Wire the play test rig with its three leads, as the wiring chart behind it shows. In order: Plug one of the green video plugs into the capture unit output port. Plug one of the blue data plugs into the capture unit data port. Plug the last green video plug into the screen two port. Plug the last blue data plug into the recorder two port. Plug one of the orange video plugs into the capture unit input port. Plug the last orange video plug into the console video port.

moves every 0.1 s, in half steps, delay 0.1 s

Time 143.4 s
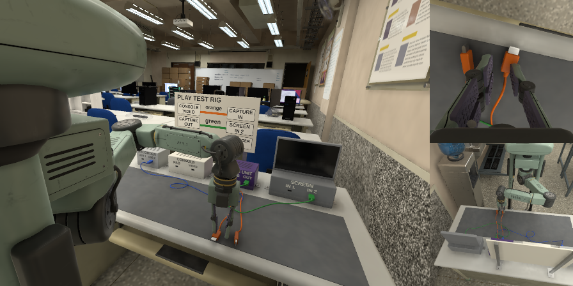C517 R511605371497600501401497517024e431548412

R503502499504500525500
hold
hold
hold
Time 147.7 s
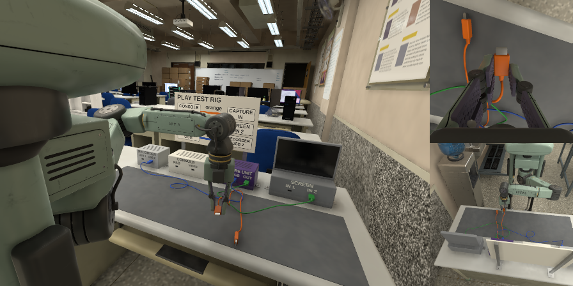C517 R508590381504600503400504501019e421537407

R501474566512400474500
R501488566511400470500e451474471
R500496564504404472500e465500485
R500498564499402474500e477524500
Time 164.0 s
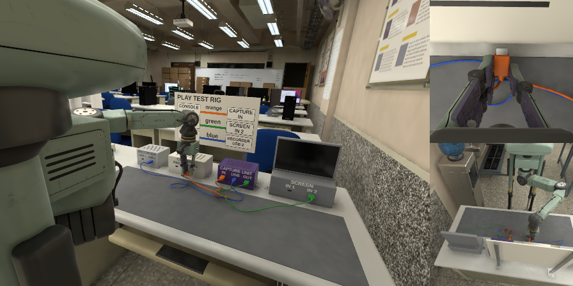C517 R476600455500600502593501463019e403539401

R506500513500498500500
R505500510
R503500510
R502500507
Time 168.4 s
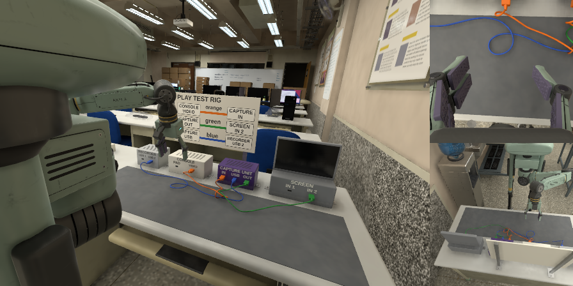C517 R465570429506596529594505465086e379527377

hold
hold
hold
hold
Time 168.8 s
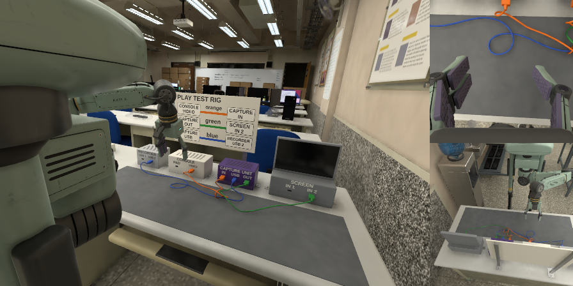C517 R465570429506596529594505465086e379527377

done
